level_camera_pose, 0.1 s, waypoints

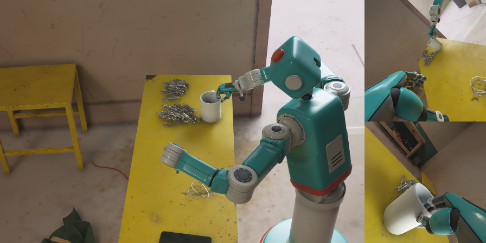R 114 1257 1583, -31 95 2, -91 -31 29, 0, tips 8 27 81, 15 34 82, 4 35 84, -7 28 37, -15 27 34. L -45 1169 1174, 0 98 18, 5 18 -98, 60, tips 10 4 82, 14 -66 83, 3 -66 82, -8 -66 80, -18 -65 69. Camera 1857, -2 65 76, 100 2 0
R529814646469595502409469529000t500500500i500500500m500500500r500500500l500500500 L489792543500598518505518402060t500500500i500500500m500500500r500500500l500500500

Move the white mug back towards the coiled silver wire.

R529812645469595502409469529001t508531478i496483489m497478481 L489792543499598517505517402061l500499500
